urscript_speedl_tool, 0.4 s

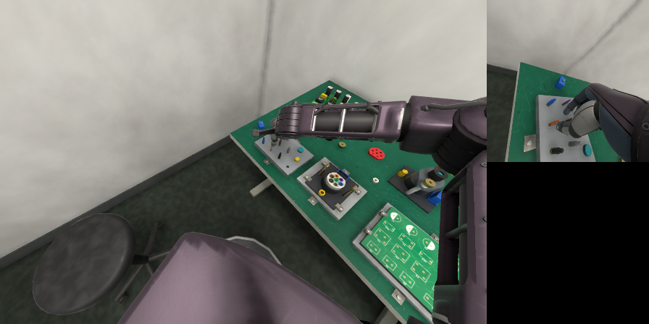R 102 430 364, 0 100 0, 6 0 100, 7, tips 13 25 105, 13 53 106, 5 37 62, -8 34 56, -18 33 50. Base. Camera 1254, 0 84 54, 100 0 0

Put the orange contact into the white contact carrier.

speedl(in_tool([0.002, 0.000, 0.043, 0.00, 0.00, 0.00]), a=5)
rq_move(232)
set_thumb([0.000, 0.000, 0.000])
set_index([0.000, 0.000, 0.000])
set_middle([0.000, 0.000, 0.000])
set_ring([0.000, 0.000, 0.000])
set_little([0.000, 0.000, 0.000])
set_base([0.000, 0.000, 0.000])
